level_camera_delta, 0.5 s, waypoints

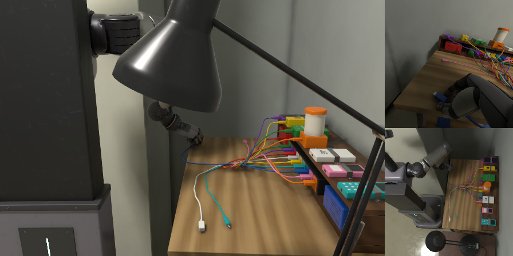R 8 379 1139, 22 81 55, 93 0 -37, 10, tips 13 23 104, 13 55 105, 5 37 63, -8 34 55. Base. Camera 392, 0 28 96, 100 1 0

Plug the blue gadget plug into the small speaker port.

R516501490500521500499t500500500i500500500m500500499r500500500 B500500500
